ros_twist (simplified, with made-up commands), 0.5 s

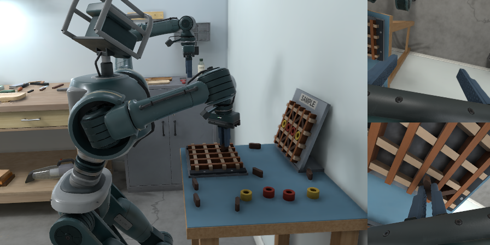R 417 87 62, 5 5 -100, -71 70 0, 11. L 307 394 281, 0 0 -100, 0 100 0, 110. Base. Camera 235 -1035 491, 3 96 -29, 100 -4 -3

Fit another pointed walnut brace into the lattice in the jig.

right_twist: {linear: {x: -0.003, y: -0.003, z: -0.010}, angular: {x: -0.03, y: 0.03, z: -0.01}}
right_gripper: {position: 0.000}
left_twist: {linear: {x: 0.000, y: 0.000, z: 0.000}, angular: {x: 0.00, y: 0.00, z: 0.00}}
left_gripper: {position: 0.110}
cmd_vel: {linear: {x: 0.000, y: 0.000}, angular: {z: 0.000}}
